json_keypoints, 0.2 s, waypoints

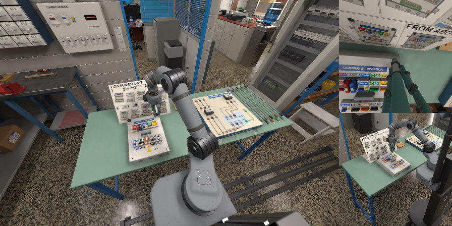R 615 59 78, 0 -1 -100, 74 -67 1, 25. Base. Camera 15 145 736, 65 -21 -73, -30 -95 0
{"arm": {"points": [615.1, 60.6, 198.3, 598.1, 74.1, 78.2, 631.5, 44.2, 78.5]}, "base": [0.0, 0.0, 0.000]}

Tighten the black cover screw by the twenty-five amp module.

{"arm": {"points": [615.0, 58.5, 197.4, 608.9, 71.3, 77.2, 621.2, 42.4, 77.6]}, "base": [0.0, 0.2, 0.000]}
